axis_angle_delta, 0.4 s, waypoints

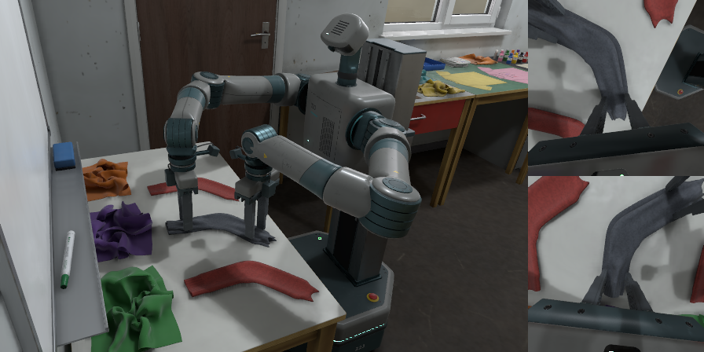R 645 164 804, 0 0 -100, 7 100 0, 41. L 483 266 803, 0 0 -100, -88 -48 0, 40. Base. Camera 866 1065 1469, -39 -78 -49, -91 42 5

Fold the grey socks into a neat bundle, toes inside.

right position: -0.1 0.0 3.9; gripper: 4.3
left position: 0.0 0.0 4.0; gripper: 4.3
base: 0.0 0.0 0.0
